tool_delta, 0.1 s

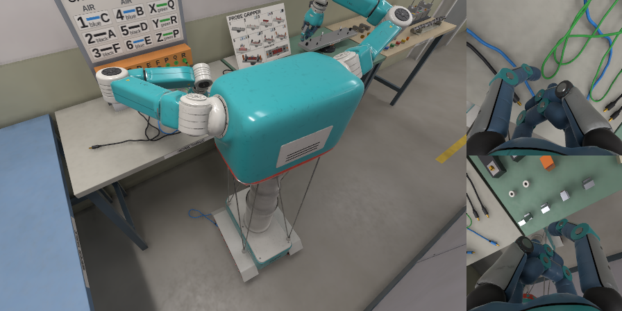R 347 479 1101, -15 98 14, 71 20 -67, 0, tips 0 18 95, 15 0 123, 0 -16 67, -15 0 123. L -161 650 822, -25 88 39, -48 -47 75, 0, tips 0 -18 96, 15 0 123, 0 16 67, -15 0 123. Base. Camera 1597, 1 78 62, 100 -1 0

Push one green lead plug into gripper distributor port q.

R500500500t500506489i500500500m500500508r500500500 L497513523495500500500t500494489i500500500m500501509r500500500 B500500500
